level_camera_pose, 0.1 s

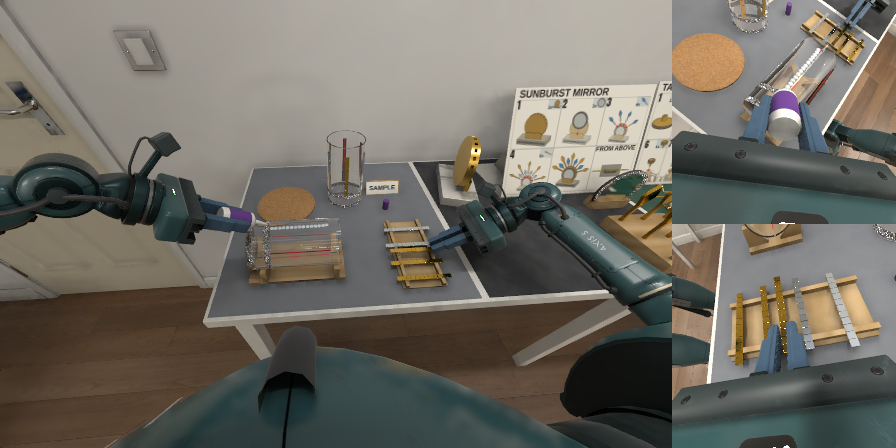R 230 421 351, -82 57 -5, -7 -2 100, 9. L -175 294 304, 64 65 40, 53 0 -85, 31. Base. Head -8 45. Camera 463, 0 71 70, 100 0 0
R558605338418557495493498600009 L456574326564565540553500415031 B500500500 E500500

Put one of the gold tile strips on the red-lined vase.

R553597337418558495493498600007 L452570320564565540553500415026
